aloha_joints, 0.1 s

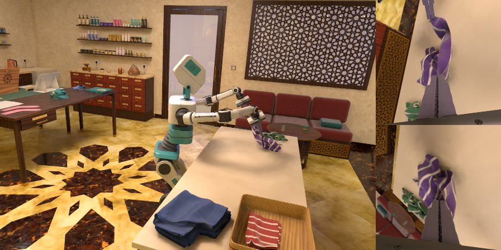R joints 103 27 -98 70 -75 52 -56, 678 -56 192, 44 47 -76, -86 1 -50, 2. L joints 84 41 -55 77 90 -78 -65, 645 182 244, 43 -51 -74, -86 -1 -50, 2. Torso joints 289. Base. Camera 32 -2131 857, 3 95 -30, 100 -1 5
[1.463, 0.719, -0.968, 1.339, 1.570, -1.361, -1.141, 0.02, 1.795, 0.473, -1.707, 1.221, -1.310, 0.904, -0.982, 0.02, 0.289, 0.000, 0.000, 0.000]

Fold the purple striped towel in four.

[1.511, 0.726, -0.939, 1.368, 1.603, -1.426, -1.104, 0.03, 1.850, 0.538, -1.673, 1.295, -1.275, 0.964, -0.974, 0.02, 0.289, 0.000, 0.000, 0.000]
